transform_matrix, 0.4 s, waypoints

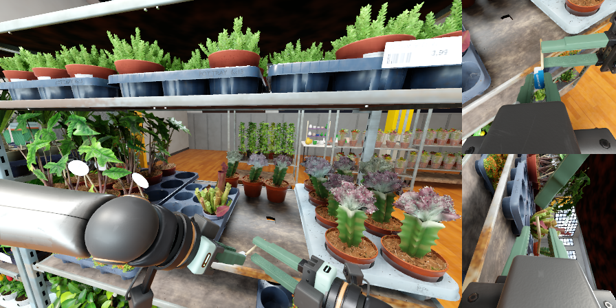R 446 46 1222, 52 85 -3, 14 -6 99, 28. L 412 89 1231, 65 -39 -65, -51 -86 0, 15. Camera 131 24 1501, 94 24 -22, 25 -97 0
right matrix: -0.843 0.139 0.519 0.446 0.517 -0.055 0.854 0.046 0.147 0.989 -0.025 1.222; gripper: 0.028
left matrix: 0.565 -0.509 0.650 0.412 -0.331 -0.861 -0.386 0.089 0.756 0.003 -0.655 1.231; gripper: 0.015

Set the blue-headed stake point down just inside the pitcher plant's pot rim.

right matrix: -0.840 0.141 0.523 0.453 0.521 -0.057 0.852 0.057 0.150 0.988 -0.025 1.222; gripper: 0.026
left matrix: 0.564 -0.509 0.650 0.412 -0.331 -0.861 -0.387 0.089 0.756 0.003 -0.654 1.231; gripper: 0.009
